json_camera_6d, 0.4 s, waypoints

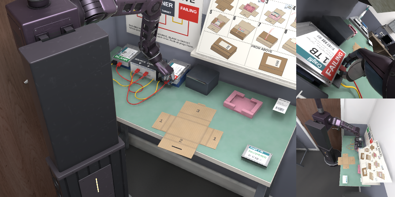R 87 -84 1749, 2 75 66, 85 34 -40, 16, tips 12 26 103, 20 55 105, 5 55 105, -9 36 47, -18 35 43. Base. Camera 1138, -1 -75 -66
{"arm": {"position": [0.087, -0.084, 1.749], "rotation": [0.526, -0.567, 0.634, 0.851, 0.336, -0.404], "gripper": 0.016, "thumb": [0.012, 0.026, 0.103], "index": [0.020, 0.055, 0.105], "middle": [0.005, 0.055, 0.105], "ring": [-0.009, 0.036, 0.047], "little": [-0.018, 0.035, 0.043]}, "base": [0.000, 0.000, 0.000]}

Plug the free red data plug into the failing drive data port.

{"arm": {"position": [0.083, -0.104, 1.725], "rotation": [0.526, -0.567, 0.634, 0.850, 0.336, -0.404], "gripper": 0.020, "thumb": [0.013, 0.022, 0.103], "index": [0.020, 0.055, 0.105], "middle": [0.005, 0.055, 0.105], "ring": [-0.009, 0.036, 0.047], "little": [-0.018, 0.034, 0.043]}, "base": [0.000, 0.000, 0.000]}
